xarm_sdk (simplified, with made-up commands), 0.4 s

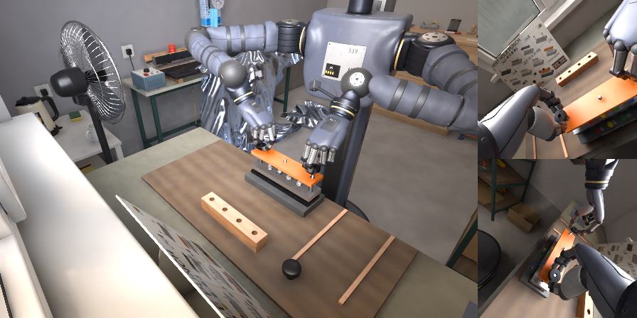R 442 -100 140, 0 0 -100, 14 99 0, 24, tips 15 26 124, 23 65 125, 6 66 125, -10 42 58, -22 41 53. L 479 84 157, 0 0 -100, -98 18 0, 24, tips 15 -27 124, 24 -66 126, 6 -66 126, -10 -42 59, -21 -40 54. Base. Camera 1083 280 596, -67 -48 -57, -58 81 -1
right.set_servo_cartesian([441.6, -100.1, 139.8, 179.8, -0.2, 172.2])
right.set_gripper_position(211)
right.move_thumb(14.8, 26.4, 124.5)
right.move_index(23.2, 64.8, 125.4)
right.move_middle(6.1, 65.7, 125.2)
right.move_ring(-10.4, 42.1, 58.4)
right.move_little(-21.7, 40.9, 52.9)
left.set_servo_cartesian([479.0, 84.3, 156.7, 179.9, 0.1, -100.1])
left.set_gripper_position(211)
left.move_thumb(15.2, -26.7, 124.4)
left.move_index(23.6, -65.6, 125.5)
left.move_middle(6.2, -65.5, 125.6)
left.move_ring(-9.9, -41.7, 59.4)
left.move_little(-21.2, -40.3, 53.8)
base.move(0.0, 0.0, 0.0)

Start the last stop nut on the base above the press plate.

right.set_servo_cartesian([441.8, -99.7, 139.0, 179.8, -0.2, 172.2])
right.set_gripper_position(76)
right.move_thumb(15.1, 32.6, 123.3)
right.move_index(22.9, 63.1, 125.0)
right.move_middle(6.2, 63.9, 124.4)
right.move_ring(-10.4, 42.1, 59.5)
right.move_little(-20.7, 40.9, 54.0)
left.set_servo_cartesian([480.8, 83.5, 154.5, 179.9, 0.1, -99.6])
left.set_gripper_position(80)
left.move_thumb(15.2, -32.7, 123.4)
left.move_index(23.3, -64.1, 125.3)
left.move_middle(6.2, -62.4, 124.5)
left.move_ring(-10.0, -41.7, 59.5)
left.move_little(-20.8, -40.9, 53.1)
base.move(0.2, 0.0, 0.0)
